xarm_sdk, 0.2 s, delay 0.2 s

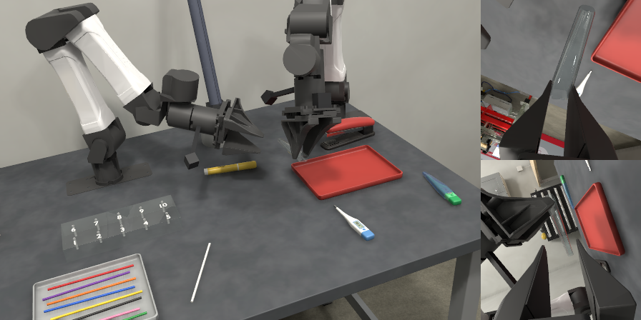R 289 -1 122, 47 85 -25, -18 -18 -97, 36. L 354 65 112, 38 -17 -91, -8 97 -22, 22. Camera 1161 -301 599, -84 25 -49, 34 94 -9
right.set_servo_cartesian([288.5, -0.7, 121.7, -104.3, 4.0, -30.0])
right.set_gripper_position(408)
left.set_servo_cartesian([354.0, 64.6, 111.8, -166.5, 20.7, -170.5])
left.set_gripper_position(244)

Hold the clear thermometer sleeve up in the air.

right.set_servo_cartesian([285.1, 31.2, 120.8, -105.2, -3.4, -23.2])
left.set_servo_cartesian([331.6, 70.7, 112.8, -163.2, 21.0, -177.6])
left.set_gripper_position(131)
